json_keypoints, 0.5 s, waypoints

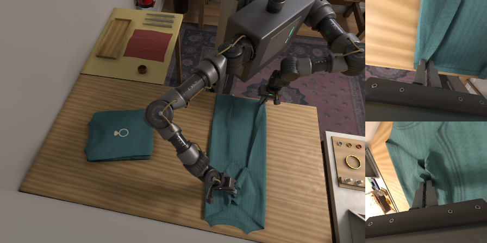R 445 -547 29, 57 33 -75, -59 -47 -66, 4. L 221 -70 27, -8 -6 -99, -78 -62 10, 6. Base. Camera 422 -795 1016, -36 28 -89, 65 76 -3
{"right": {"points": [376.2, -587.5, 119.0, 452.1, -541.8, 37.2, 438.0, -553.2, 21.2]}, "left": {"points": [230.7, -62.8, 146.3, 210.7, -78.6, 28.3, 231.1, -62.4, 25.6]}, "base": [0.0, 0.0, 0.000]}

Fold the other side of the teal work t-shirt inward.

{"right": {"points": [364.0, -595.3, 126.1, 443.4, -545.5, 49.2, 422.8, -561.5, 25.6]}, "left": {"points": [230.1, -62.9, 148.7, 206.7, -81.6, 31.2, 234.0, -59.7, 27.5]}}
